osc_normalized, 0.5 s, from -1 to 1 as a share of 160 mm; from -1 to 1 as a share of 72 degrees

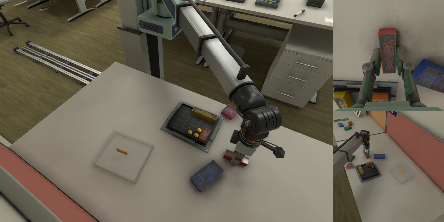R 707 -610 28, 0 0 -100, 8 -100 0, 26. Camera 642 -978 648, -34 53 -78, 86 52 -2

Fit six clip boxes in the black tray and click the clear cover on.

[-0.100, 0.000, 0.254, 0.000, 0.000, 0.000, 0.59]
